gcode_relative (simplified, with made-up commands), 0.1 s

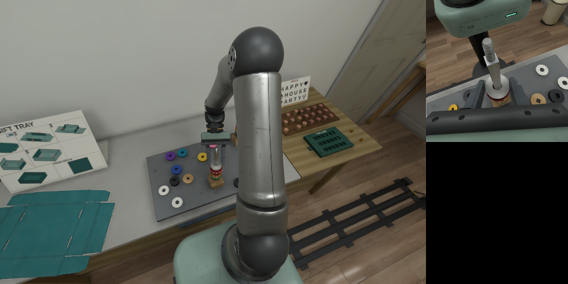R 360 -12 197, -67 20 -72, 29 96 0, 44. Base. Head -19 52. Camera 4 125 818, 58 -20 -79, -33 -94 0

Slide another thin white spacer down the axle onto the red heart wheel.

G91 G1 X-0.2 Y0.3 Z-2.5 A0.0 B0.0 C0.0 S35.1
